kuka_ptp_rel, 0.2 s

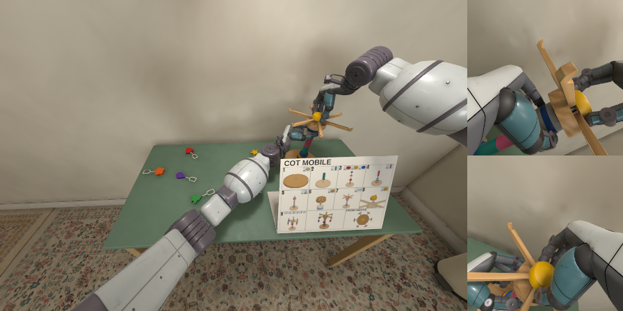R joints 102 60 -63 94 59 -74 40, 845 -418 297, 0 0 -100, 99 -15 0, 43, tips 19 24 153, 34 88 154, 8 87 154. L joints 71 -8 -48 61 124 -7 -3, 845 -406 215, 0 -99 14, -100 0 0, 29, tips 22 -24 153, 22 -91 155, 9 -56 78. Torso joints 408. Base. Head -2 43. Camera 229 -4 644, 73 -3 -69, -4 -100 0

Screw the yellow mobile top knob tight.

R: PTP_REL {A1 0.29, A2 -1.26, A3 -0.22, A4 0.38, A5 -3.81, A6 -4.67, A7 8.33}
R: GRIP(27.6)
L: GRIP(13.8)
